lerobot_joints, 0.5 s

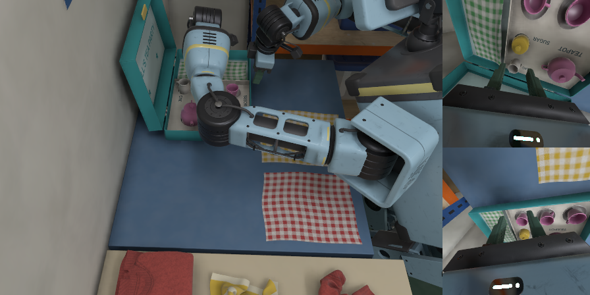R joints 132 -9 -86 72 -101 96 36, 542 115 110, 27 -6 -96, -66 71 -24, 44. L joints 127 37 -81 80 79 -86 -93, 673 236 111, 29 -4 -96, -66 71 -23, 44. Torso joints 259. Base. Camera -137 907 948, 48 -46 -75, -69 -72 0
{"right_j1.pos": 132.5, "right_j2.pos": -9.0, "right_j3.pos": -86.3, "right_j4.pos": 72.1, "right_j5.pos": -101.0, "right_j6.pos": 95.7, "right_j7.pos": 36.0, "right_grip.pos": 40, "left_j1.pos": 127.3, "left_j2.pos": 37.3, "left_j3.pos": -80.7, "left_j4.pos": 80.5, "left_j5.pos": 79.5, "left_j6.pos": -86.0, "left_j7.pos": -93.2, "left_grip.pos": 40, "t1.pos": 258.6, "forward.pos": 0.0, "left.pos": 0.0, "turn_left.pos": 0.0}

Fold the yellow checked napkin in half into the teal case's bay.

{"right_j1.pos": 132.5, "right_j2.pos": -6.8, "right_j3.pos": -84.1, "right_j4.pos": 89.1, "right_j5.pos": -92.0, "right_j6.pos": 98.1, "right_j7.pos": 53.4, "right_grip.pos": 53, "left_j1.pos": 127.8, "left_j2.pos": 45.8, "left_j3.pos": -80.5, "left_j4.pos": 100.5, "left_j5.pos": 86.3, "left_j6.pos": -94.1, "left_j7.pos": -83.3, "left_grip.pos": 53, "t1.pos": 256.9, "forward.pos": -0.1, "left.pos": 0.0, "turn_left.pos": 0.0}
